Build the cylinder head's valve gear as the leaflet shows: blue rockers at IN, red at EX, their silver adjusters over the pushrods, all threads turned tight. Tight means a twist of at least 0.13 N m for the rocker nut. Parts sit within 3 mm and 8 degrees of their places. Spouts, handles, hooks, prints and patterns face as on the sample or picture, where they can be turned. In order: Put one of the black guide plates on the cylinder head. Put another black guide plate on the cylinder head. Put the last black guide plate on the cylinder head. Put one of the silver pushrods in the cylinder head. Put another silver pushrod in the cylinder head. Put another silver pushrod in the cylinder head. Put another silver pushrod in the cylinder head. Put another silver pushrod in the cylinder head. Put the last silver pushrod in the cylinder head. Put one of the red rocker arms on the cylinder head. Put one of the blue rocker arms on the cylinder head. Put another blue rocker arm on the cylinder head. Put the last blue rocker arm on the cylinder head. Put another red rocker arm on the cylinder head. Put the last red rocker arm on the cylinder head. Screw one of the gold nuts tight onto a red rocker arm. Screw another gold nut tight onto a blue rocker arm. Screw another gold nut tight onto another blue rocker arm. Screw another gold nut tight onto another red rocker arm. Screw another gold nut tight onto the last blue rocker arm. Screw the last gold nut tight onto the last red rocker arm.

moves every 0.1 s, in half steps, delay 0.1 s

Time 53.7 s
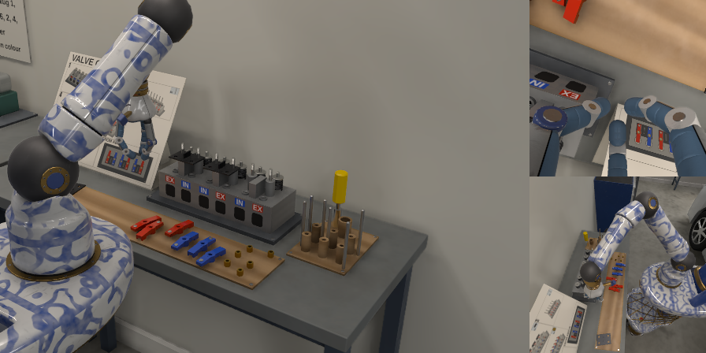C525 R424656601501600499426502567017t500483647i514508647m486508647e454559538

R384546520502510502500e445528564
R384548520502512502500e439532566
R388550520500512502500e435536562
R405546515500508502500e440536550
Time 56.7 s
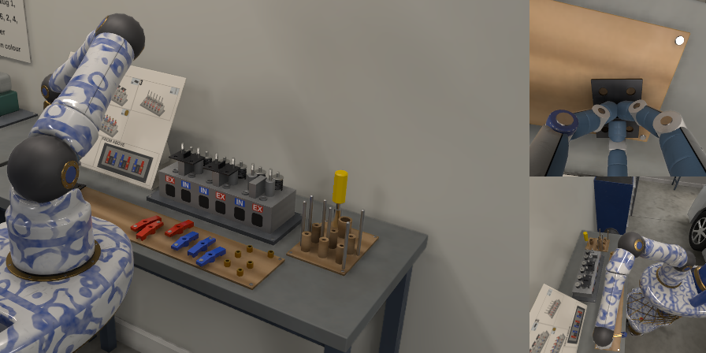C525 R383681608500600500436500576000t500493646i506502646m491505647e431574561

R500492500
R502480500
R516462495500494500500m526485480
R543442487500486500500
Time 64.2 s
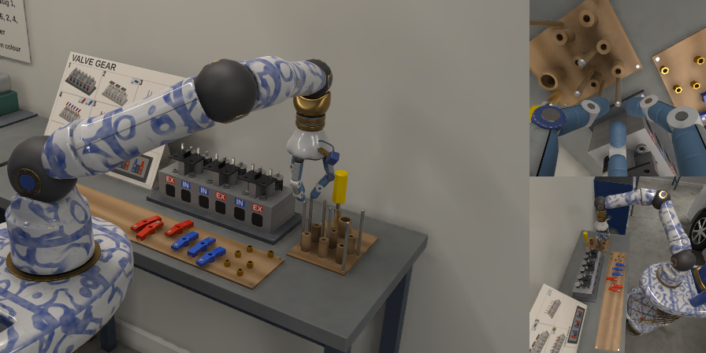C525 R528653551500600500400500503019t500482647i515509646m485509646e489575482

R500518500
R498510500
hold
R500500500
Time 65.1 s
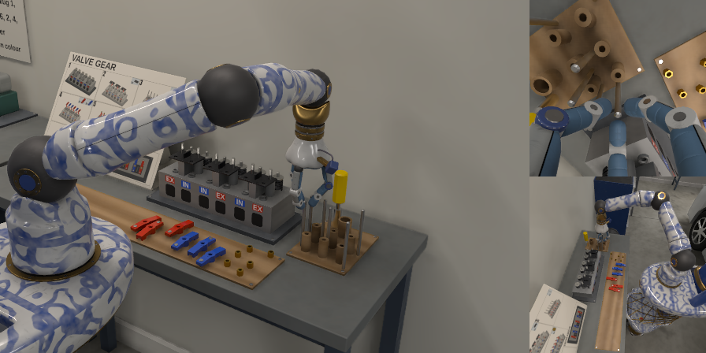C525 R527657551500600500400500503013t500486647i513507646m487507646e489576482

Rt500505500i496498500m504498500
Rt500505500i496498500m504498500
Rt500505500i496498500m504498500
Rt500500499i501500500m504498500
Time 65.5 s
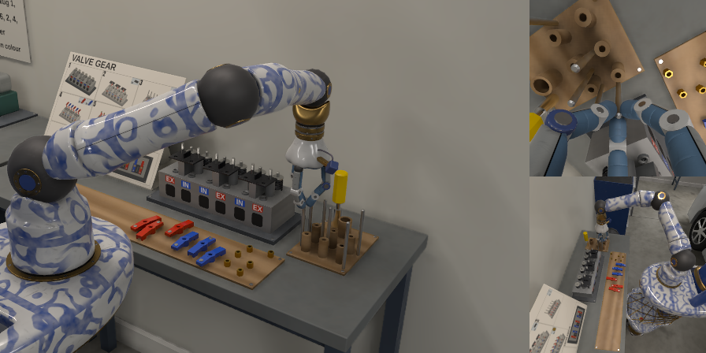C525 R527657551500600500400500503004t500491647i509506647m491506647e489576482

Rt500503498i496497498m504498498
Rt500507496i491494494m508495494
R500496500t500509496i489494494m508495494
R500482500
R500462500
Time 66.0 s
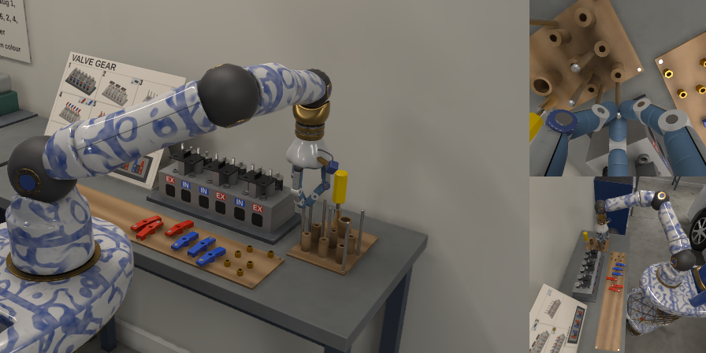C525 R527656551500600500400500503002t500492646i509505646m492505646e489575482

R498428500
R492402505e481464507
R464398524498496502500e479462515
R437412544500492502500t500508496i489493493m510494494e476460524
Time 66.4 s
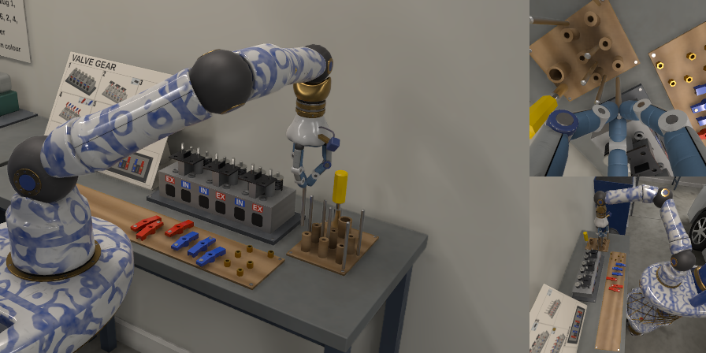C525 R526639552500600500400500502002t500492646i509506646m492505646e485568483

R416432558500488502500t500510495i487492492m512493493e474462528
R405450565500486502500e478470534
R401466569500486502500e481476539
R397474573502488502500e483480545
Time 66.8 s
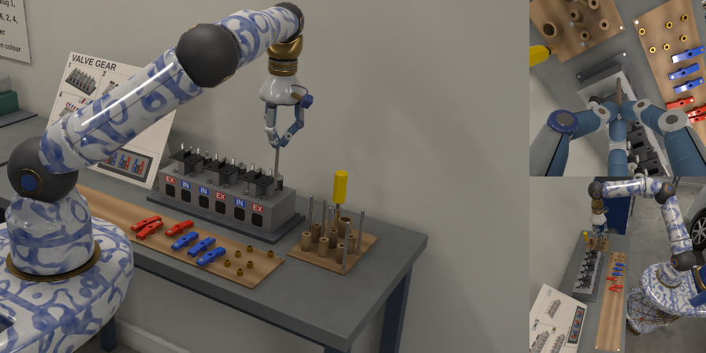C525 R507625566500600500400500493002t500492646i508505646m492505646e479560490

R395480573502486502500e482484549
R397484571502486502500e482490553
R395488571502486502500e482494559
R397492571502486502500e482496563
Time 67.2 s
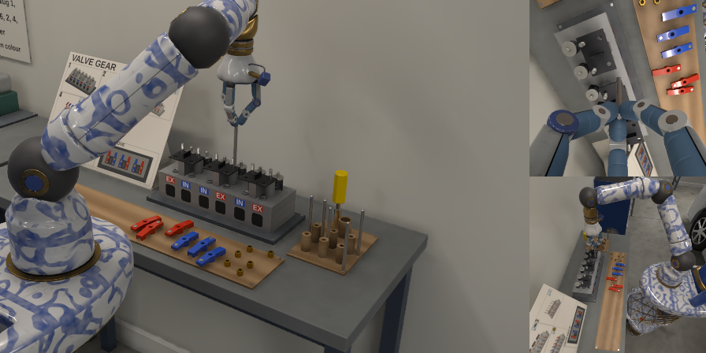C525 R484621582499600501402499483002t500492646i508505646m492505646e475557503

R397498571502486502500e479500567
R399502569502488502500e477504569
R412504560502488502500e478508563
R430506547502490500500e482510551
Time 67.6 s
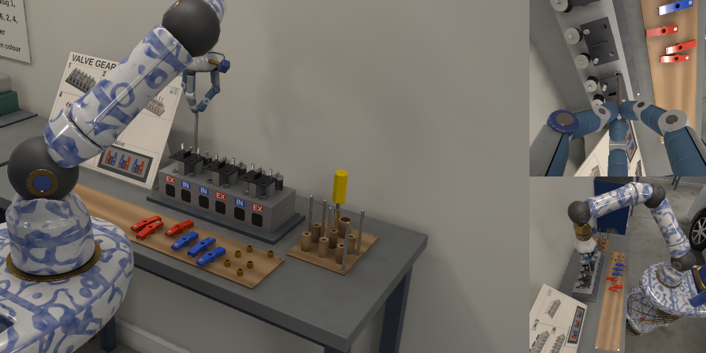C525 R461621598498600501404499473002t500492646i508505646m492505646e470558518

R454508533502494500500e487508535
R473508520
R489506507
hold
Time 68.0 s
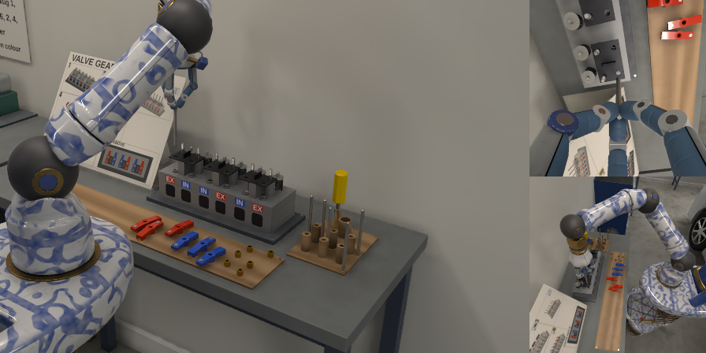C525 R452622604498600502405499469002t500492646i508505646m492505646e468559523

hold
hold
R500510502496498496500
R500520502494498494500
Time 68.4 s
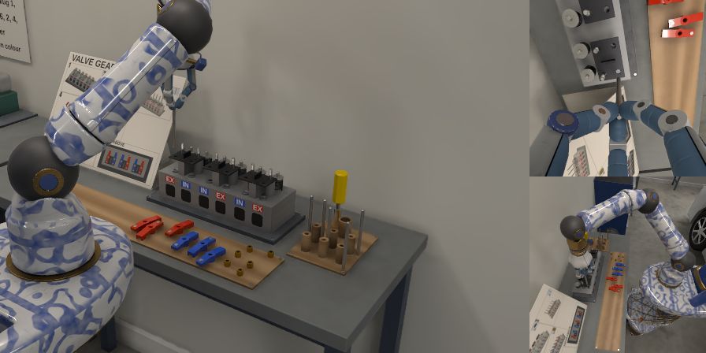C525 R452623604499600502405499469002t500492646i508505646m492505646e467559524

R498522502496500496500
R500520500
R500516500
R500512500
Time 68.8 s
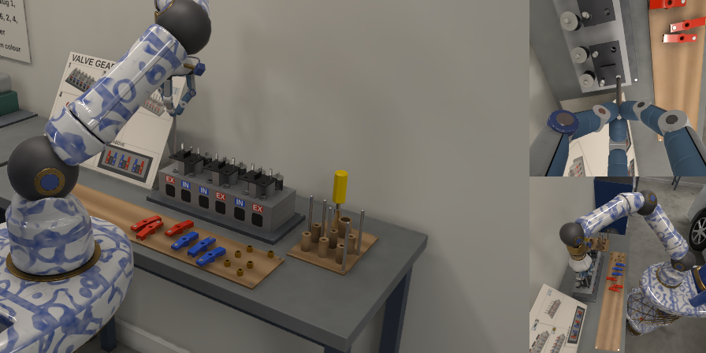C525 R452628604501600499405501469002t500492646i508505646m492505646e467561526

R500510500
R500510500
hold
Rm513494493
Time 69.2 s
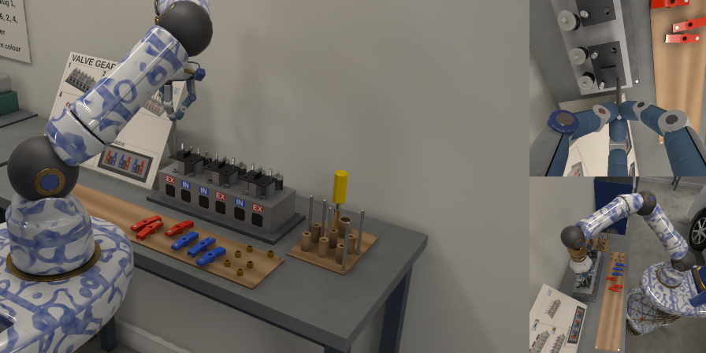C525 R452630605501600499405501469002t500492646i508505646m492505646e468561526

hold
hold
R500512500
R500524498
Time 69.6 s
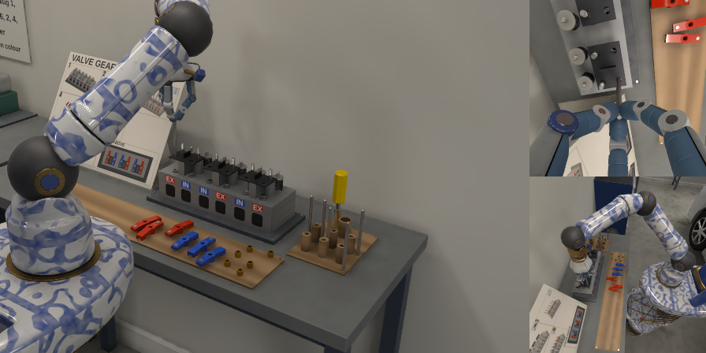C525 R452630605501600499405501469002t500492646i509505646m492505646e468561526

R500530500
R500536500
R500546500
R500550500e513522509
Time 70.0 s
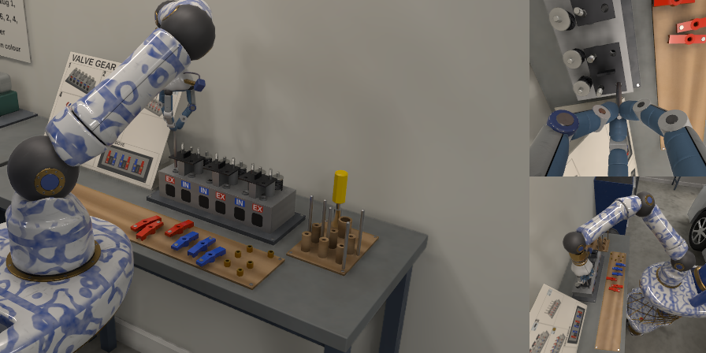C525 R452638604501600499405501469002t500492646i509505646m492505646e470564527

R500552500
R500548500
R500540498
R500528498
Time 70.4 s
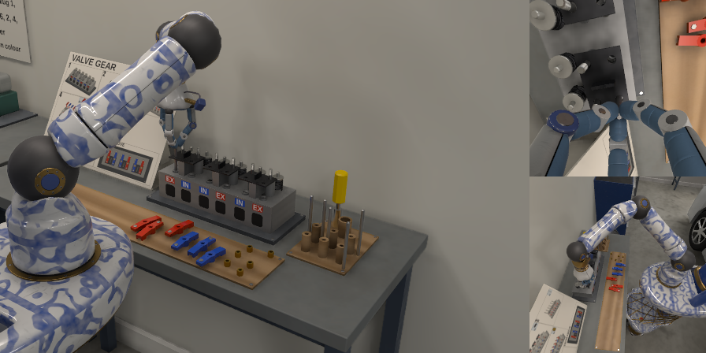C525 R452650604501600499405501468002t500492646i509505646m492505646e472568529

R500518500
R500510500
R500504500
hold
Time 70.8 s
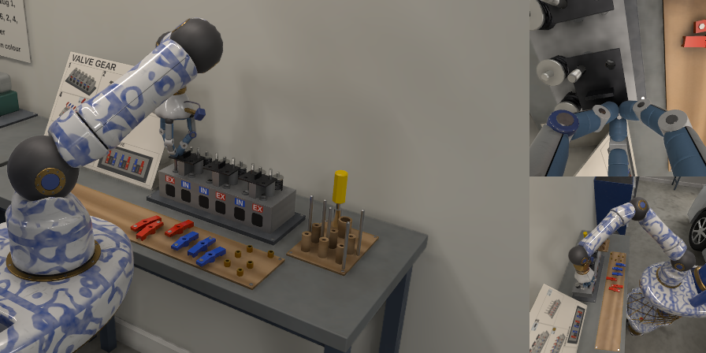C525 R452653604501600499405501468002t500492646i509505646m492505646e472569529

hold
Rt500505497i493496496m506497496
R500500500498500500500t500499500i499500500m501500500
Ri501500500m499500500
Rt500498500i501501500m499501500
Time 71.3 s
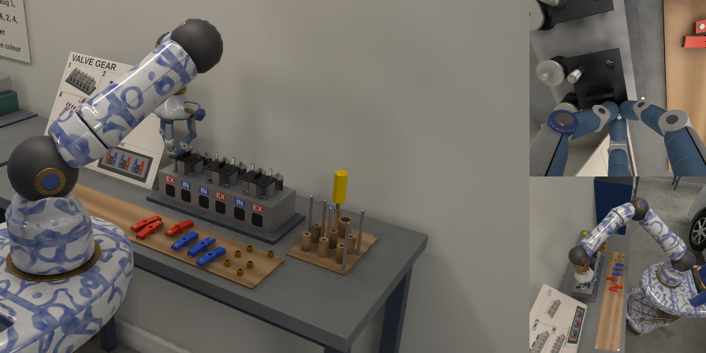C525 R452653604501600498405501468004t500491646i509506647m491506646e472569530

R500500500t500498500i502501500m498501500
Rt500497500i502501500m498502500
Rt500491500i507504500m493504500
Rt500490500m493504500
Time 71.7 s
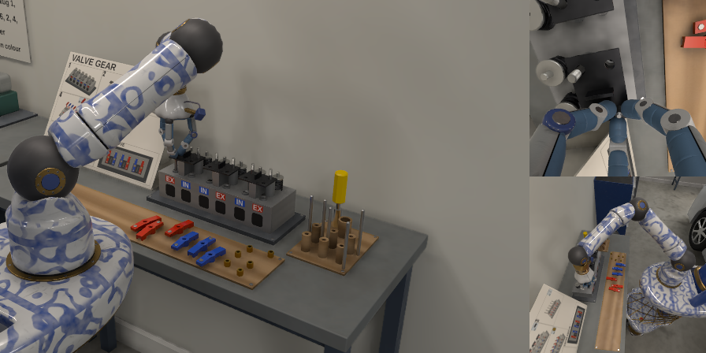C525 R452653604501600498405501468008t500489646i511507646m489507646e472569530

Rt500491500i504502500m495502500
Rt500498500i501500500
Rt500501500m500499500
R500498500t500502500
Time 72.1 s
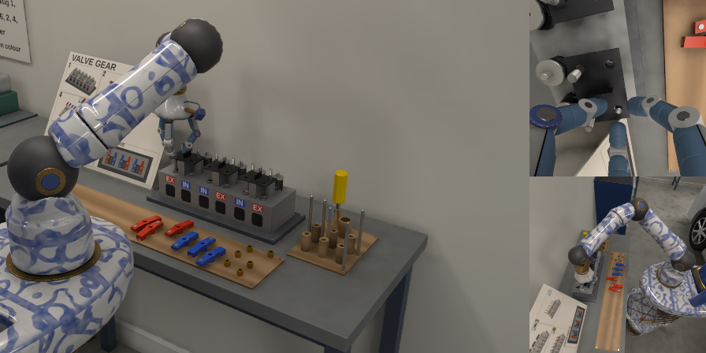C525 R452653604501600498405501468022t500480646i516509646m484509646e472569530

R500488500t500502500
R500472500
R519456489500502500500
R550444471500506500500e513478455
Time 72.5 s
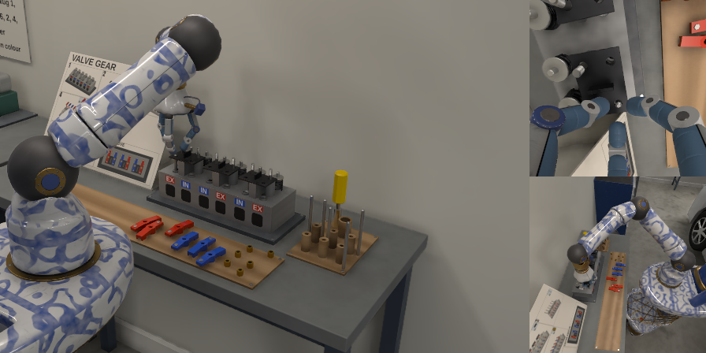C525 R453647604501600498405501469020t500482646i516509646m484509646e471566528

R579450456502510500500e522480437
R598470443500512500500e525486430
R609486438500514500500e527494428
R613496436500514500500e527500432
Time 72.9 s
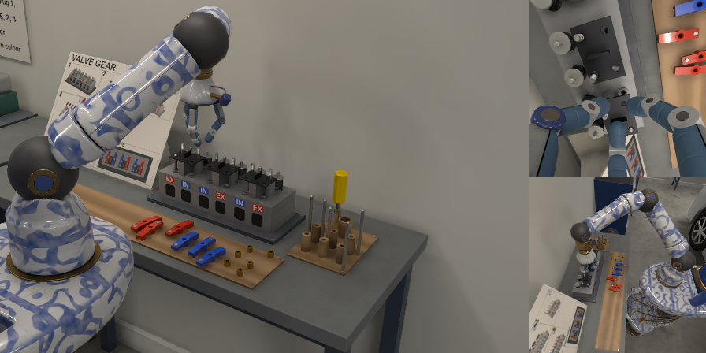C525 R474640592501600499402501478020t500482646i516509646m484509646e477563512

R613502436500514500500e524506438
R611508438500514500500e522510445
R611514438500514500500e521516451
R611516436500514500500e521520455
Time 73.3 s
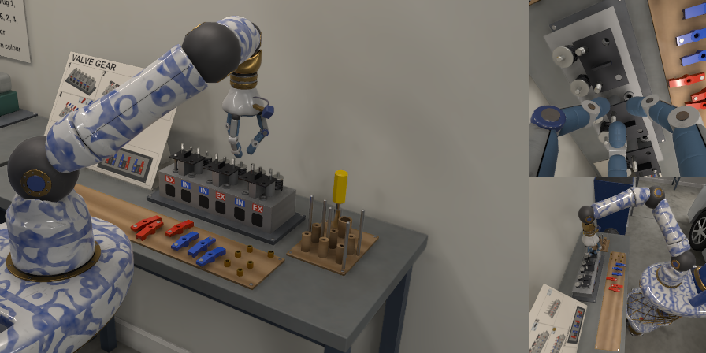C525 R499641577500600500401500488020t500482646i516509646m484509646e482566499

R611520436498514500500e521524461
R611524438500514500500e522528469
R598526445500512498500e520530475
R586526452500510498500
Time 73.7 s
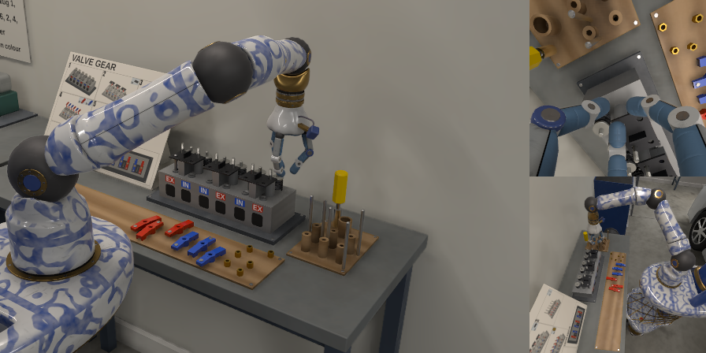C525 R522646564499600500400499499020t500482646i516509646m484509646e487572492

R561526466500508498500
R533522480
R515514489498502498500
R506506496
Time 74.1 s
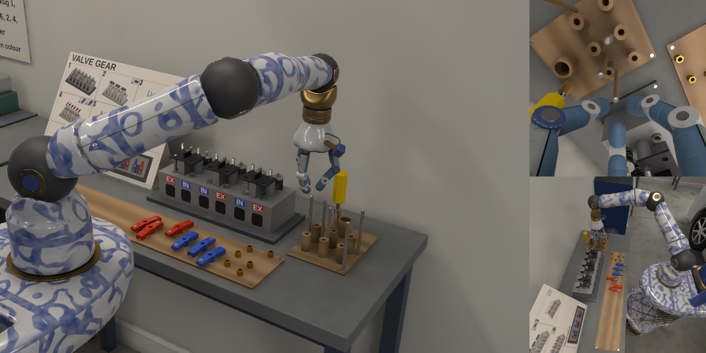C525 R532651558500600500400500503020t500482646i516509646m484509646e489576490

R500502502500500500500
hold
R500498500
R500504500
R500518500
